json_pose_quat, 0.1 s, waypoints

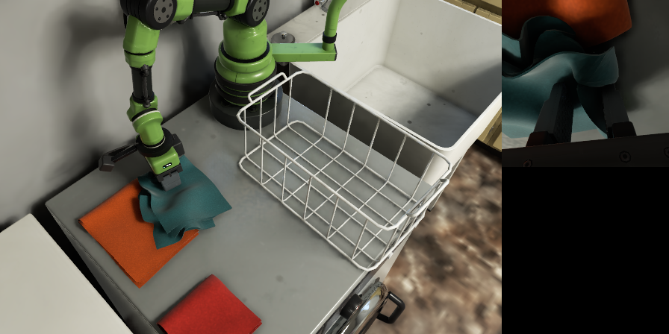R 234 -169 17, 2 8 -100, -86 -50 -6, 31. Camera 787 1 752, -62 1 -79, 2 100 0
{"arm": {"position": [0.234, -0.169, 0.017], "rotation": [0.038, -0.866, 0.499, 0.011], "gripper": 0.031}}

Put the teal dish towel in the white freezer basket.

{"arm": {"position": [0.244, -0.161, 0.013], "rotation": [0.038, -0.869, 0.493, 0.018], "gripper": 0.012}}
